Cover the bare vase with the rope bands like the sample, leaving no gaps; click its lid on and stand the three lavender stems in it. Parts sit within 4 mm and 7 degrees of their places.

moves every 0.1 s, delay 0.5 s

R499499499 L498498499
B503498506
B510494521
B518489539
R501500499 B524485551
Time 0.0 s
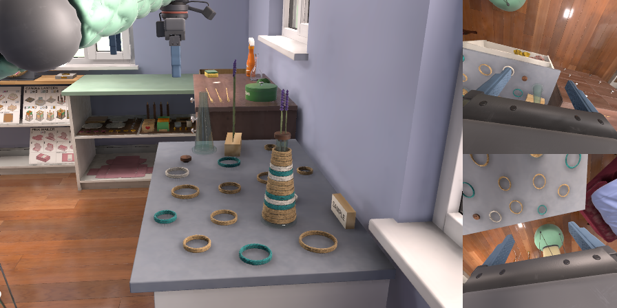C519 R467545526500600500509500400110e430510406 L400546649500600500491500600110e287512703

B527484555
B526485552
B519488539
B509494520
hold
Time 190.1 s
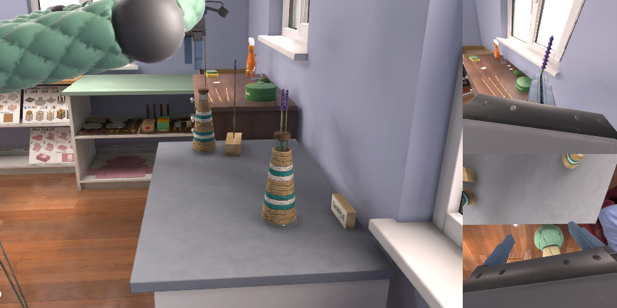C519 R474545558500600500530500405110e463510433 L478511670568509573573500431002e332519695

L497507498
L498506498e505501499
L499503498
hold
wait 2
L499507499
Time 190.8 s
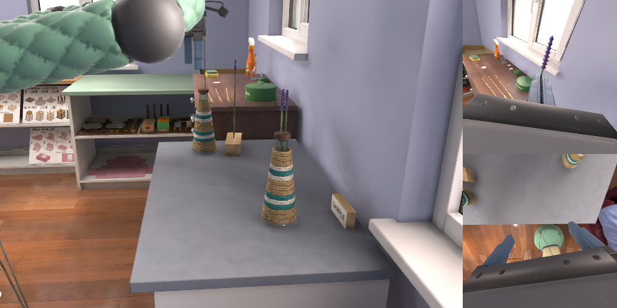C519 R475545558500600500530500405110e463510433 L477513670568509573573500431002e332520695

L499518498
L500531498
L500537499
L500542499
L499541499e506515500
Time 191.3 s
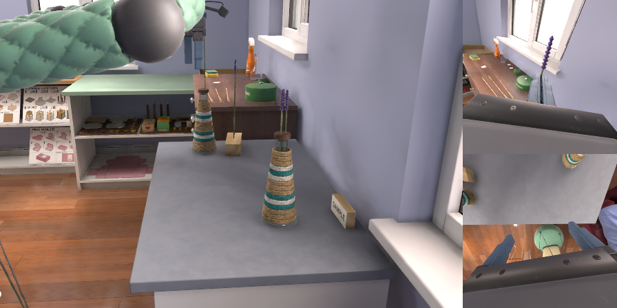C519 R475545558500600500530500405110e463510433 L477515670568509573573500431002e332519695

L499542498e508514499
L499541498e508514499
L500541498
L500541498
L500541498
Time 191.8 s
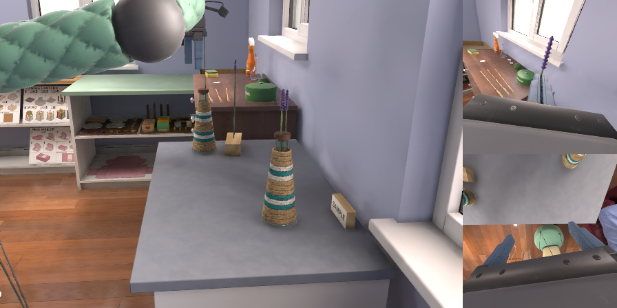C519 R475545558500600500530500405110e463510433 L478533670568509573573500431002e332526696

L499541499
L499536499e510515498
L499532499e510512497
L499522498e509509498
L499514498500500500513e507508498
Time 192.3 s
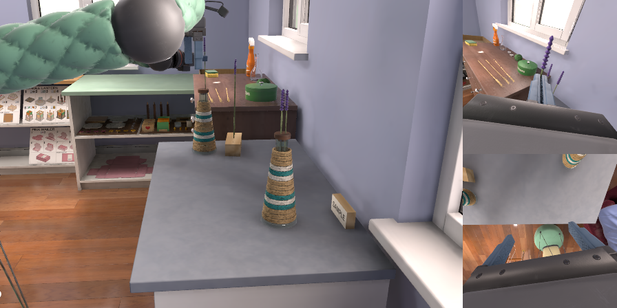C519 R475545557500600500530500405110e463510433 L478553670568509573573500431002e333533696

L500503499
hold
hold
hold
hold
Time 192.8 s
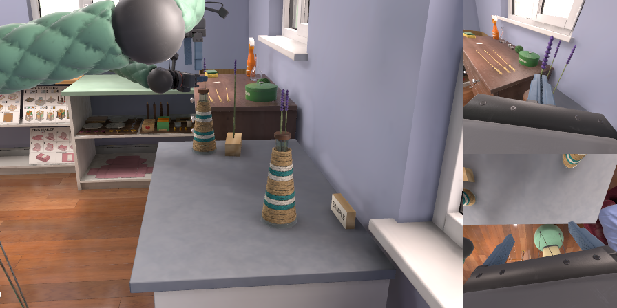C519 R475545558500600500530500405110e463511433 L478572670568509573573500431002e335540696

L494498492500500500509
L488498486
L489498482500499500500
L497498483501497500500
L513499488501494500500
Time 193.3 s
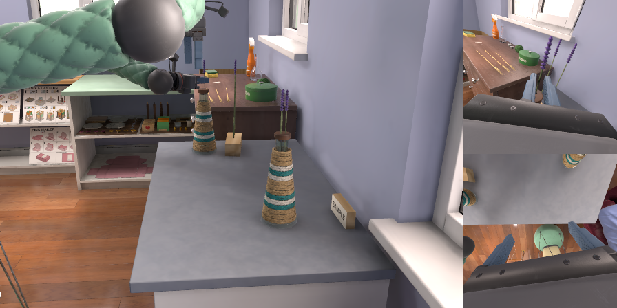C519 R475545558500600500530500405110e463510433 L478573670568509573573500431015e335540696

L528500493500492500500
L538500499500489500500e553503480
L540500503500488500500e555504476
L536499505500489500500e550504476
L530499506500490500500
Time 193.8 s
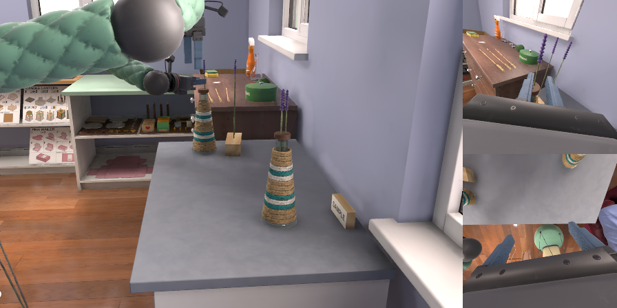C519 R474545557500600500530500405110e463510433 L475573664566509574575500433024e337541695

L522500505500492500500
L517499504500494500500
L513498503500496500500
L509498501500497500500
L504498500
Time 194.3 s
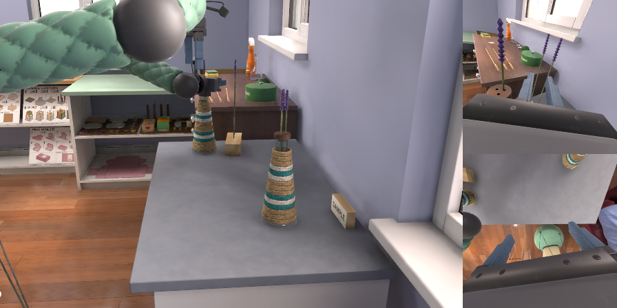C519 R475545558500600500530500405110e463510433 L494574665551509585586500449024e360541686

L502498499
L500498499
hold
hold
L502498503
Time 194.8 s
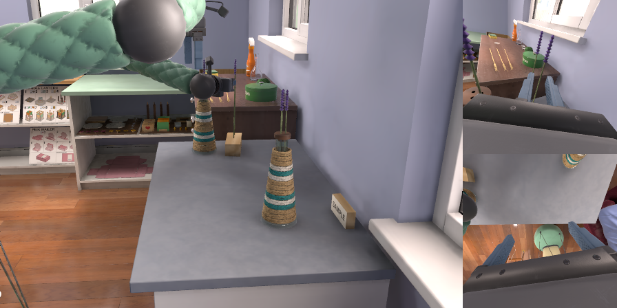C519 R475545558500600500530500405110e463510433 L502575667544509589590500456024e370543680

L505498508
L507498512
L507498512
L505498509
L502498505
hold
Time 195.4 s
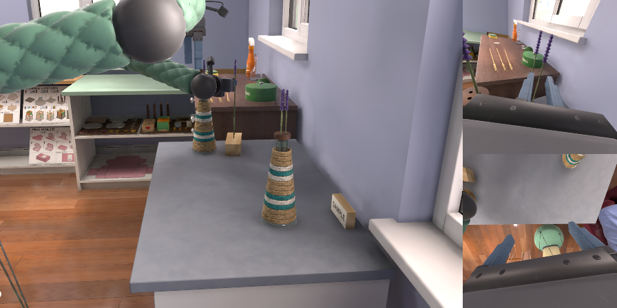C519 R475545558500600500530500405110e463510433 L503575668543509590590500456024e370543680

hold
L500497499500499500476
hold
hold
hold
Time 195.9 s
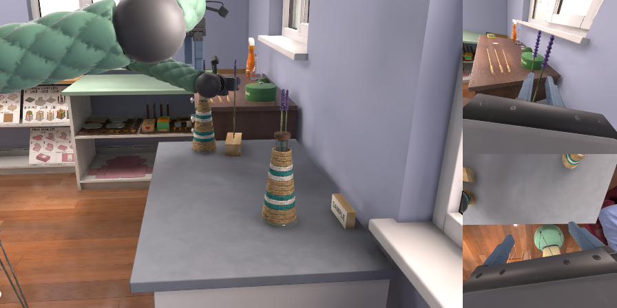C519 R475545558500600500530500405110e463510433 L506575674543509590590500456024e371543680

L499497498
L499489498
L499477498e505492497
L499462498e503486498
L498450498500501499500e501482499
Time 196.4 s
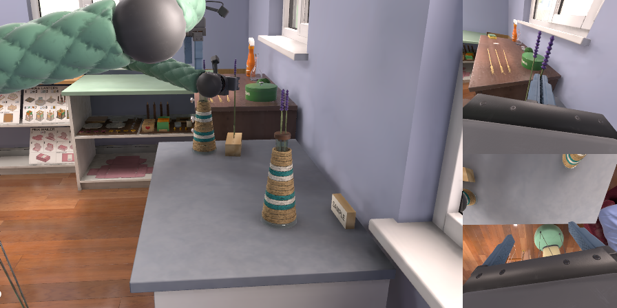C519 R475545558500600500530500405110e463510433 L506575674543509590590500457002e371543679

L496442500500504499500e494480503
L493441501500507499500e486479507
L488442503500512500500
L484447504500517500500
L480453506500520500500
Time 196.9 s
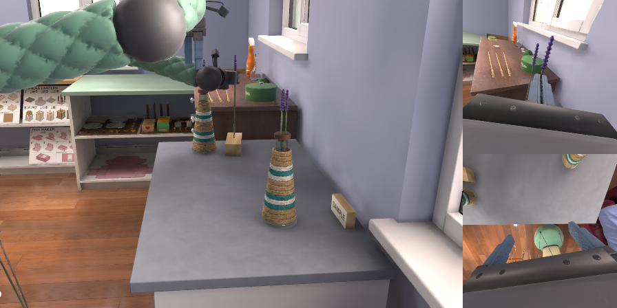C519 R475545558500600500530500405110e463510433 L506567674543509590590501457002e370539680

L479457506501520500500
L477458506501520500500
L474455505500521500500e448492516
L470455501500521500500e447493514
L468456497500521500500e449495511
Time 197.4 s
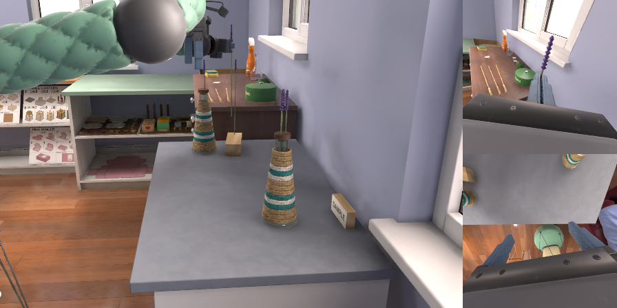C519 R475545558500600500530500405110e463510433 L502539675557509582582500443002e357527687

L470463491500520499500
L473471486500519499500
L479482483500516500500
L483491485500513500500
L490502489500508500500
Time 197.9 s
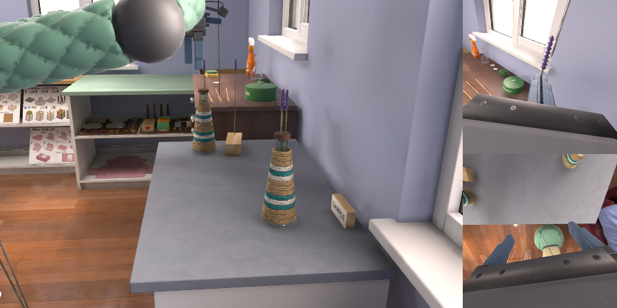C519 R475545558500600500530500405110e463510433 L490517678582509557557500418002e328523697

L494510494500505500500
L497513496
L498510498
L499505498
hold
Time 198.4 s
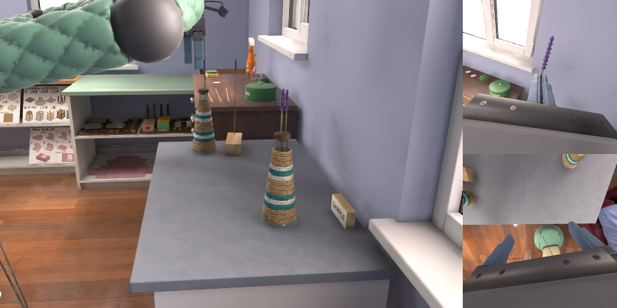C519 R475545557500600500530500405110e463510433 L477505672595508530530500405002e308523700

hold
hold
L499501498
L498503498
L497503498
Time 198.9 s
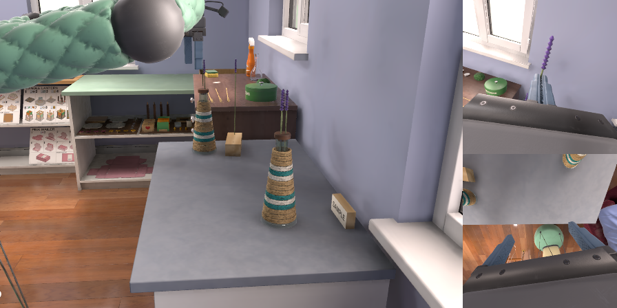C519 R475545558500600500530500405110e463510433 L475511671596508526526500403002e305526701

L497501498
hold
hold
hold
L499500499
L499502500
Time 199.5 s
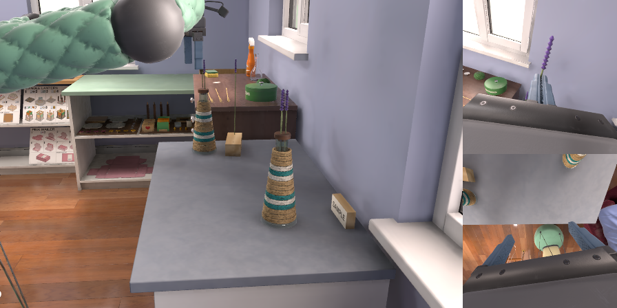C519 R475545558500600500530500405110e463510433 L475512671596509526526500403002e305527701

L499503500
L499502499
hold
L499499498
hold
hold
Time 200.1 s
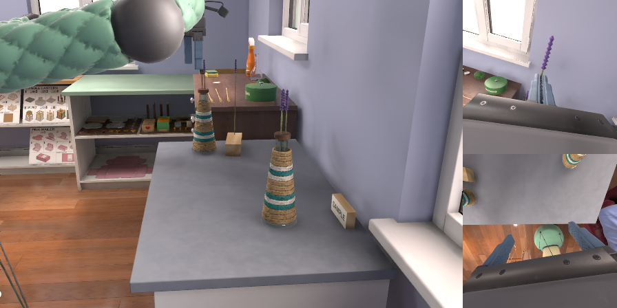C519 R475545557500600500530500405110e463510433 L475513671596509526526500403002e304527701

L499508498
L499518498
L499530499
L500537499e503510501
L500541498
L500540498
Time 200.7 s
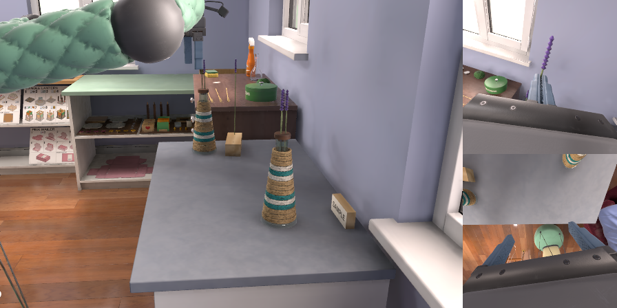C519 R475545558500600500530500405110e463510433 L475515671596508526526500403002e304527701

L499541498
L499542498
L500541498
L500542499
L500541499e510511500
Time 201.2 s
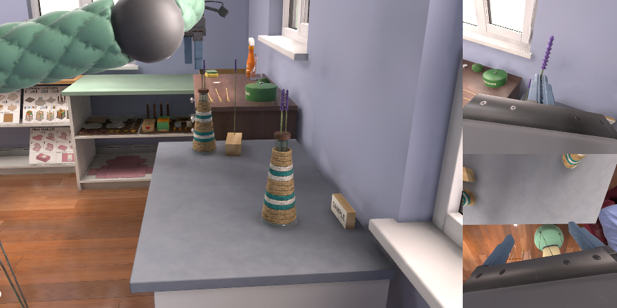C519 R475545558500600500530500405110e463510433 L475533671596508526526500403002e303532701

L500540499
L500537498
L499533498
L499522499
L499512499500500500513
